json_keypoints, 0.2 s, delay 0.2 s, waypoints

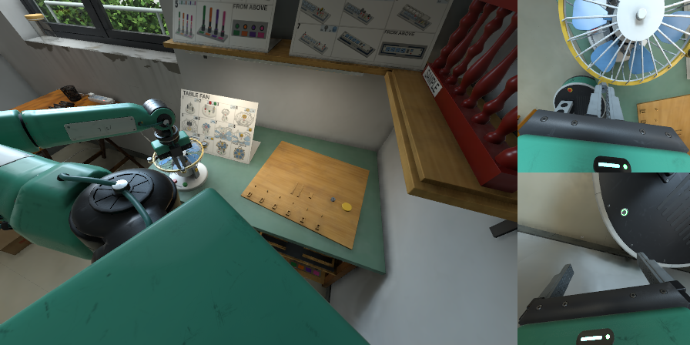R -82 -305 435, 0 1 -100, 64 77 1, 110. L 228 601 973, 0 0 -100, 99 -12 0, 9. Base. Head 46 49. Camera 104 58 1470, 46 47 -75, 72 -70 0
{"right": {"points": [-81.8, -306.4, 555.1, -122.9, -355.1, 434.4, -40.3, -254.8, 435.7]}, "left": {"points": [228.6, 600.4, 1092.6, 242.3, 599.1, 972.5, 213.8, 602.6, 972.7]}, "base": [0.0, 0.0, 0.000], "head": [0.800, 0.848]}

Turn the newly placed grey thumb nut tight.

{"right": {"points": [-81.4, -306.7, 555.4, -122.6, -355.0, 434.6, -39.5, -255.1, 436.2]}, "left": {"points": [228.4, 600.2, 1086.6, 242.6, 599.0, 966.5, 213.5, 602.7, 966.6]}, "base": [0.3, -0.6, 0.000], "head": [0.799, 0.849]}
